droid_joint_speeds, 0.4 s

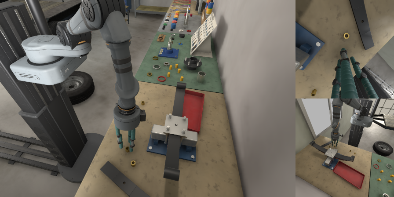R joints -9 42 54 118 -64 10 31, 477 -189 44, -2 -14 -99, -10 -98 14, 40. Torso joints 885. Base. Camera 633 -539 669, -14 72 -68, 98 21 2

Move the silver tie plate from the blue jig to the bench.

[0.69, -1.08, -0.60, 0.09, 1.83, 0.51, -1.76, 0.38, 0.001, 0.000, 0.000, 0.000]
